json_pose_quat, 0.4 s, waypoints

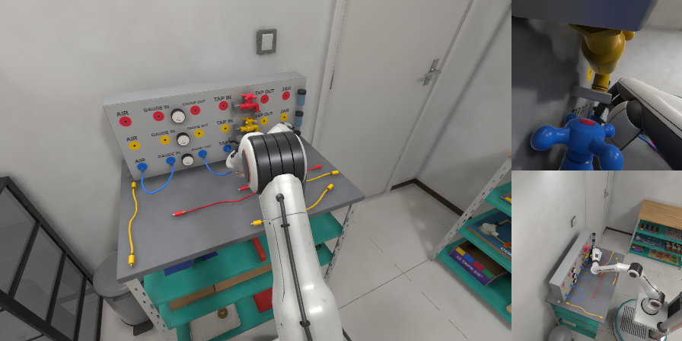R 783 -351 49, 47 -67 -58, -6 -68 73, 0, tips 23 52 154, 26 79 158, 9 64 88, -14 62 79, -31 60 72. Base. Head -23 38. Camera 21 121 586, 72 -31 -62, -40 -92 0
{"arm": {"position": [0.783, -0.351, 0.049], "rotation": [0.395, 0.885, 0.071, 0.235], "gripper": 0.000, "thumb": [0.023, 0.052, 0.154], "index": [0.026, 0.079, 0.158], "middle": [0.009, 0.064, 0.088], "ring": [-0.014, 0.062, 0.079], "little": [-0.031, 0.060, 0.072]}, "base": [0.000, 0.000, 0.000], "head": [-0.409, 0.672]}

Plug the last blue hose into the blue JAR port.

{"arm": {"position": [0.790, -0.351, 0.048], "rotation": [0.397, 0.883, 0.061, 0.242], "thumb": [0.030, 0.078, 0.140], "index": [0.031, 0.053, 0.140], "middle": [0.009, 0.064, 0.089], "little": [-0.030, 0.059, 0.072]}}
